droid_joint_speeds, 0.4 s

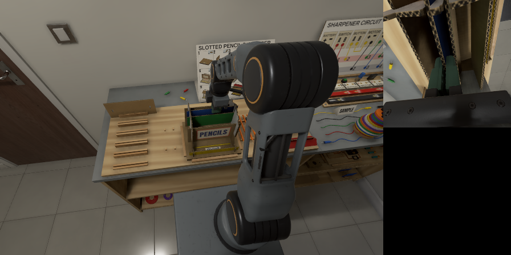R joints 2 19 112 0 49 89, 473 -12 201, 0 0 -100, -100 1 0, 3. Torso joints 586. Base. Head -8 55. Camera 11 156 753, 57 -8 -82, -14 -99 0

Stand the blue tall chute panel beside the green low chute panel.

[0.00, 0.00, 0.00, 0.00, 0.00, 0.00, 0.85, 0.000, 0.000, 0.000, 0.000, 0.00, 0.00]
